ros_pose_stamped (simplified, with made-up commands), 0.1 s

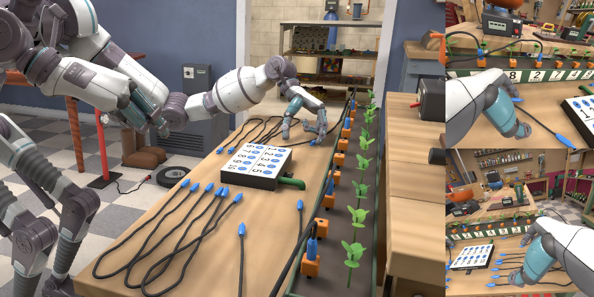R 703 -294 194, 17 62 -77, 97 -25 1, 50, tips 22 10 154, 21 106 154, 9 55 93. L 903 232 21, -2 -64 -77, -100 -3 4, 50, tips 22 -9 153, 22 -106 154, 9 -54 93. Base. Camera 1084 -857 409, -35 86 -37, 93 37 0
right_pose: {position: {x: 0.7033, y: -0.2937, z: 0.1945}, orientation: {x: -0.742, y: -0.576, z: -0.275, w: 0.204}}
right_gripper: {position: 0.0500}
right_thumb: {thumb_x: 0.0216, thumb_y: 0.0100, thumb_z: 0.1536}
right_index: {index_x: 0.0210, index_y: 0.1061, index_z: 0.1543}
right_middle: {middle_x: 0.0087, middle_y: 0.0547, middle_z: 0.0928}
left_pose: {position: {x: 0.9032, y: 0.2317, z: 0.0208}, orientation: {x: 0.679, y: -0.651, z: 0.229, w: 0.252}}
left_gripper: {position: 0.0504}
left_thumb: {thumb_x: 0.0215, thumb_y: -0.0093, thumb_z: 0.1531}
left_index: {index_x: 0.0216, index_y: -0.1060, index_z: 0.1542}
left_middle: {middle_x: 0.0087, middle_y: -0.0543, middle_z: 0.0926}
base: {forward: 0.0000, left: 0.0000, turn_left: 0.000}

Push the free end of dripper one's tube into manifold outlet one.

right_pose: {position: {x: 0.7034, y: -0.2935, z: 0.1943}, orientation: {x: -0.742, y: -0.576, z: -0.275, w: 0.204}}
right_gripper: {position: 0.0504}
right_thumb: {thumb_x: 0.0216, thumb_y: 0.0099, thumb_z: 0.1535}
right_middle: {middle_x: 0.0088, middle_y: 0.0547, middle_z: 0.0929}
left_pose: {position: {x: 0.9062, y: 0.2411, z: 0.0212}, orientation: {x: 0.667, y: -0.662, z: 0.225, w: 0.257}}
left_gripper: {position: 0.0502}
left_thumb: {thumb_x: 0.0218, thumb_y: -0.0095, thumb_z: 0.1527}
left_index: {index_x: 0.0216, index_y: -0.1057, index_z: 0.1544}
left_middle: {middle_x: 0.0087, middle_y: -0.0543, middle_z: 0.0927}
base: {forward: 0.0001, left: 0.0001, turn_left: 0.000}
